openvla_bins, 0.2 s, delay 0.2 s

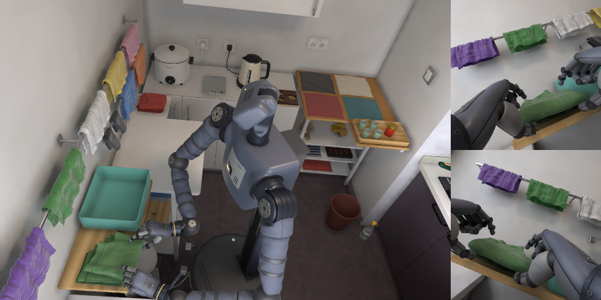R -349 374 1295, -82 57 8, -49 -62 -61, 38, tips 15 10 125, 15 83 126, 7 43 74, -10 40 66, -22 39 59. L -360 456 1216, -77 -2 64, 49 62 61, 38, tips 15 -10 124, 15 -83 125, 7 -43 74, -10 -40 66, -21 -39 60. Base. Camera 1370, 9 -68 -73

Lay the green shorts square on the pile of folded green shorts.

128 128 128 128 128 128 89 128 132 128 128 126 128 128 128 128 128 128 128 128 128 128 128 128 128 128 128 128 89 128 124 128 128 132 128 128 128 128 128 128 128 128 128 128 128 128 128
